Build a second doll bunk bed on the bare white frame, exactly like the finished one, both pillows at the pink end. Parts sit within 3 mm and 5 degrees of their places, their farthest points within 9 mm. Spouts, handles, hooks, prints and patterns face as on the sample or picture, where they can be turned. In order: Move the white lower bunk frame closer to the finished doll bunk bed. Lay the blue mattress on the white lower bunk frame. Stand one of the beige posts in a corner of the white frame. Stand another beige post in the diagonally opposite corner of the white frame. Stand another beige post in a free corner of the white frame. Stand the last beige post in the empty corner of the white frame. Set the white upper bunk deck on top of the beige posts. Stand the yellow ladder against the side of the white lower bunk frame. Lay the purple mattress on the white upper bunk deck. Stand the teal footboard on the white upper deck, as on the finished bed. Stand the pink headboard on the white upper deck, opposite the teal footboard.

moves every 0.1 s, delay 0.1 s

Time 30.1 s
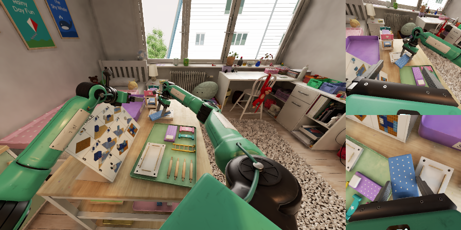C534 R472621441462591485460499592071e543581374 L447566391536547581591500459110e397584271 E455534

R500507543499531506500
R500511539499527506500
R500513532499521505500
R500512521499513503500
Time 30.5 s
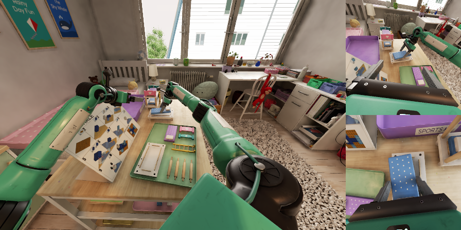C534 R472624457451587500499500600071e537580374 L447566391536547581591500459110e397584271 E455534

R500510511500507502500
R500507506
hold
hold
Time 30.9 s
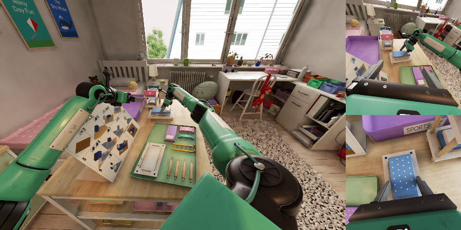C534 R472626459450586503505500600071e536581374 L447566391536547581591500459110e397584271 E455534

hold
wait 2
R499503503
hold
hold
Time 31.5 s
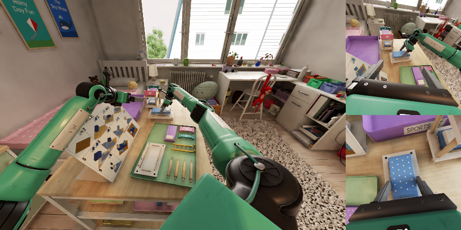C534 R472626459450586503505500600071e535581374 L447566391536547581591500459110e397584271 E455534

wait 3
R500502503
hold
hold
R500502502499500500500
R499503502
R499504501
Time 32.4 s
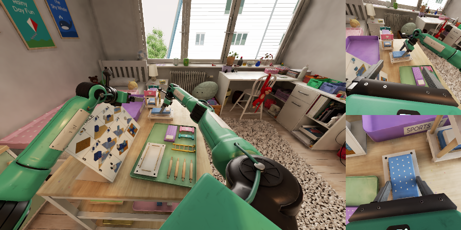C534 R472626459450586502505500600071e535581374 L447566391536547581591500459110e397584271 E455534

R499505500
R500506501
R499507501
R499509502
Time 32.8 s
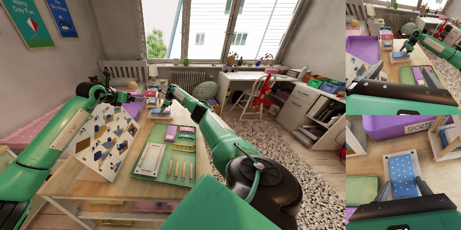C534 R472627458450586502505500600071e536582373 L447566391536547581591500459110e397584271 E455534

R500509502
R500507502
R500505503
hold
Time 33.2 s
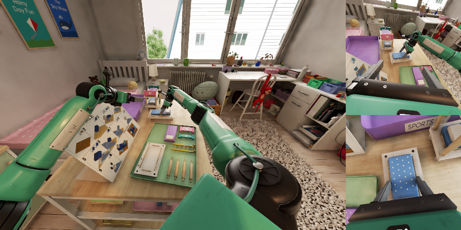C534 R472630458449586502505500600071e536583373 L447566391536547581591500459110e397584271 E455534

R500503503500500500500
hold
hold
R499503503500500500511
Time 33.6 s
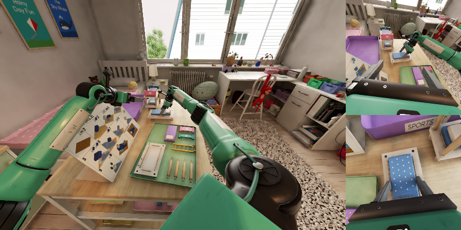C534 R472630458449586502505500600071e536583373 L447566391536547581591500459110e397584271 E455534

hold
hold
L500502502
hold
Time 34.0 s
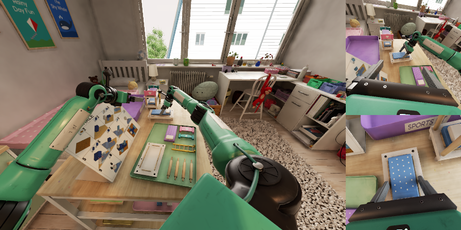C534 R471630458449586502505500600082e536583373 L447566391536547581591500459110e397584271 E455534

hold
R501499502
R502494502
R504489498500498499500
R506485491499495499500
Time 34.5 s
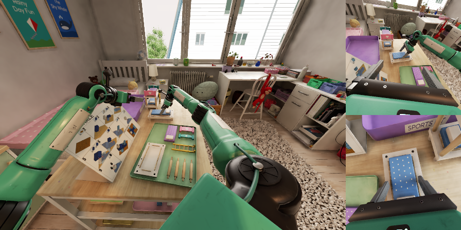C534 R472627457450586502504500600082e539582373 L447566391536547581591500459110e397584271 E455534

R508486478499490498500
R509489466499485497500
R510494456498481497500
R510496450498479497460
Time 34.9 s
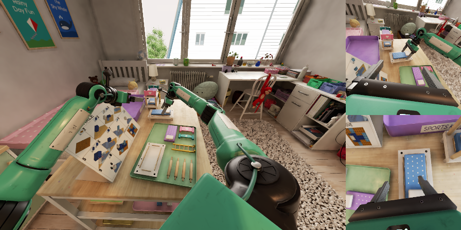C534 R476621443454588491484501599082e553583372 L447566391536547581591500459110e397584271 E455534

R511499447497478497460
R511500447496478498460
R510501447496478500467
R510501448496478501500
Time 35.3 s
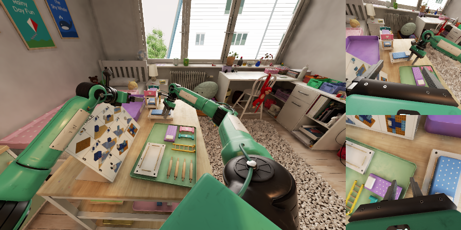C534 R481620420462589475454505589022e567584369 L447566391536547581591500459110e397584271 E455534

R511502448495478501500
R511503447494478502500
R511504447494478503500
R510504448494479504500
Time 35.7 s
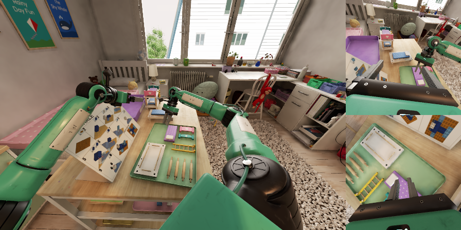C534 R486620397470586459428508569022e576584365 L447566391536547581591500459110e397584271 E455534

R510506448493479504500
R511508448492479505500
R510509448492480506500
R510510449492481507500
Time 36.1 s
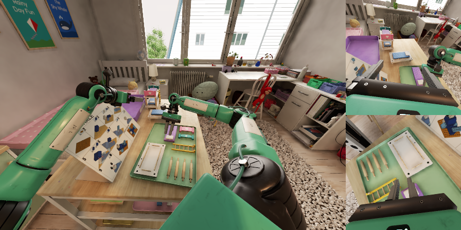C534 R490623373479580444410508544022e584584362 L447566391536547581591500459110e397584271 E455534

R510512452492482508500
R509513458492484507500
R506512469494488506500
R503509480496492504500
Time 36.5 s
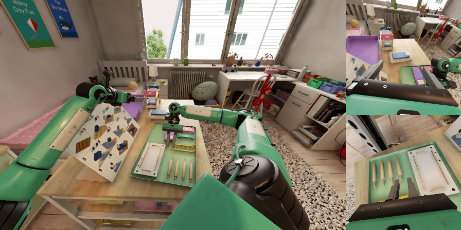C534 R494627355486572432402501521022e588584359 L447566391536547581591500459110e397584271 E455534

R502505491497496502500
hold
hold
hold
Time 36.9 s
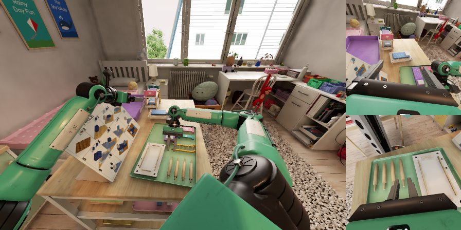C534 R494628352487570430402500518022e588585359 L447566391536547581591500459110e397584271 E455534

hold
hold
R500502501
R500502500
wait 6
R501506500
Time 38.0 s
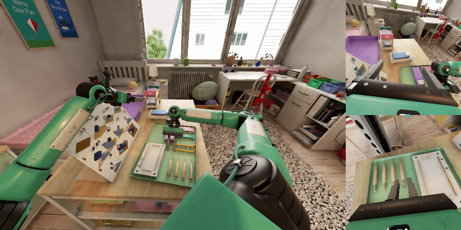C534 R494628352487570430402500518022e588585359 L447566391536547581591500459110e397584271 E455534

R501511498
R502517496
R502522495500499500500
R501522495
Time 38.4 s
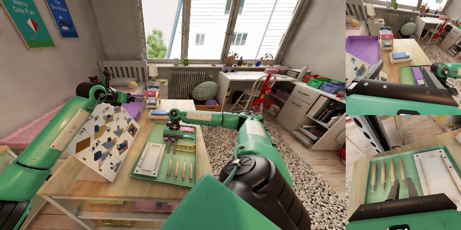C534 R495634350488570430402500517022e589586358 L447566391536547581591500459110e397584271 E455534

R500520496
R500515498
R500511500
R500507501
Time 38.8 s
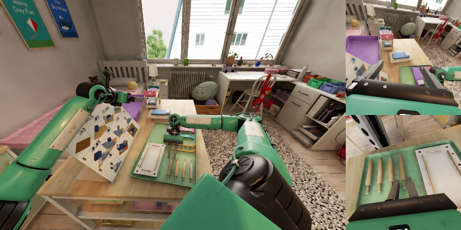C534 R495641349488570430401500517022e588588358 L447566391536547581591500459110e397584271 E455534

R500504501
hold
R500502501500500500478
hold
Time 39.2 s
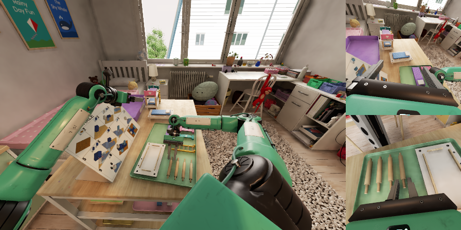C534 R495641348488570430401500517013e588588358 L447566391536547581591500459110e397584271 E455534

hold
hold
hold
hold
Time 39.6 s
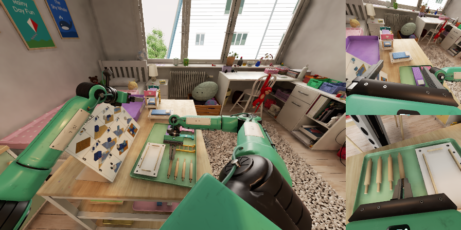C534 R495641348488570430401500517005e588588358 L447566391536547581591500459110e397584271 E455534

R500498501
R499492502501500500500
R497483506503499501500
R495475512506498503500
